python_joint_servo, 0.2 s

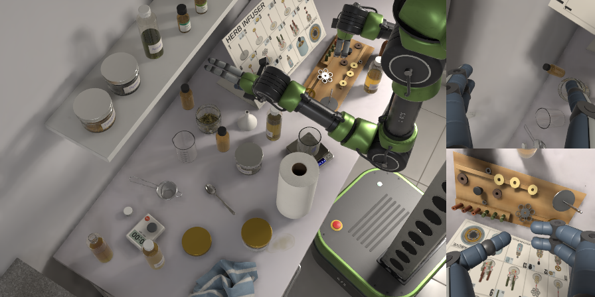R joints -33 -2 104 -42 -95 -100, 445 -78 173, 6 -1 -100, -60 80 -4, 24, tips 0 -21 129, 12 21 130, -12 21 130. L joints 22 -10 122 21 -84 4, 550 335 305, 92 14 -36, -27 -43 -86, 126, tips 0 75 145, 12 -74 147, -12 -74 147. Torso joints 751. Base. Camera -200 951 1588, 39 -30 -87, -68 -74 -5
right.servo_j([-0.576, -0.034, 1.820, -0.736, -1.650, -1.740])
right.gripper.move(0.024)
right.move_thumb(0.000, -0.021, 0.129)
right.move_index(0.012, 0.021, 0.130)
right.move_middle(-0.012, 0.021, 0.130)
left.servo_j([0.382, -0.182, 2.123, 0.369, -1.463, 0.061])
left.gripper.move(0.126)
left.move_thumb(0.000, 0.075, 0.145)
left.move_index(0.012, -0.074, 0.147)
left.move_middle(-0.012, -0.074, 0.147)
torso.move(0.751)
base.move(0.000, 0.000, 0.000)

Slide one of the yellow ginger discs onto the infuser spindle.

right.servo_j([-0.465, -0.126, 1.763, -0.676, -1.450, -1.671])
right.gripper.move(0.025)
right.move_thumb(0.000, -0.022, 0.130)
